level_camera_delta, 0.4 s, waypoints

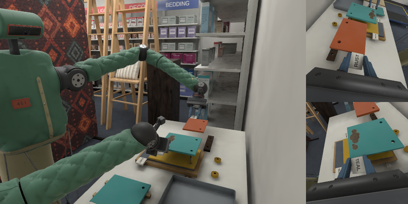R 28 427 724, 31 64 70, 91 0 -40, 35. L 228 421 1052, -30 63 -71, -92 0 39, 35. Camera 530, 0 30 95, 100 1 0

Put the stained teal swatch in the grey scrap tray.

R517499459500548499490 L500500500500500500490
